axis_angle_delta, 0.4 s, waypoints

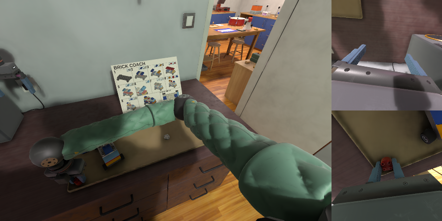R 447 285 22, 0 -1 -100, -9 -100 0, 30. L 775 520 261, 0 0 -100, 0 100 0, 110. Camera 145 -10 607, 73 -16 -66, -21 -98 1

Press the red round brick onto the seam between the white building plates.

right position: 0.2 -0.1 2.1; rotation: 0.41 0.01 0.91 0.5; gripper: 0.0
left position: 0.0 0.0 0.0; rotation: -0.37 0.92 -0.12 0.1
